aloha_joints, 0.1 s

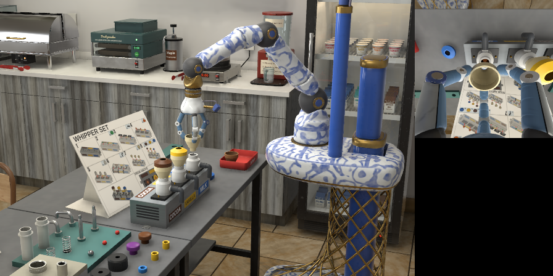R joints -36 33 17 82 -10 66 -5, 415 382 217, 1 0 -100, 51 86 1, 52, tips 0 -33 146, 30 18 146, -29 17 146. Torso joints 539. Base. Camera -370 2273 818, 34 -89 -28, -93 -36 0
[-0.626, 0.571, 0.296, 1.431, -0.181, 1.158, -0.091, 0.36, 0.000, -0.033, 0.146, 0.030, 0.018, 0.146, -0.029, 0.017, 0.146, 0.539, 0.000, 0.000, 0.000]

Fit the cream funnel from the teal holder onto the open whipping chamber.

[-0.627, 0.575, 0.297, 1.440, -0.180, 1.143, -0.089, 0.26, 0.000, -0.015, 0.140, 0.007, 0.005, 0.136, -0.006, 0.005, 0.137, 0.539, 0.000, 0.000, 0.000]
